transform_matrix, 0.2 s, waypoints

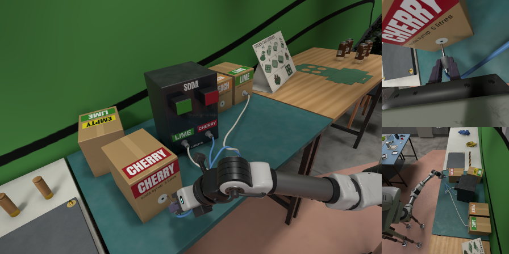R 628 696 68, 61 31 -74, -6 -90 -43, 17. Camera 309 875 559, 65 -53 -55, -67 -73 -9
matrix: 0.794 -0.061 0.605 0.628 -0.302 -0.903 0.305 0.696 0.528 -0.425 -0.735 0.068; gripper: 0.017

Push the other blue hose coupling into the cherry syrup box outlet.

matrix: 0.795 -0.053 0.605 0.629 -0.303 -0.898 0.320 0.702 0.526 -0.438 -0.729 0.059; gripper: 0.000
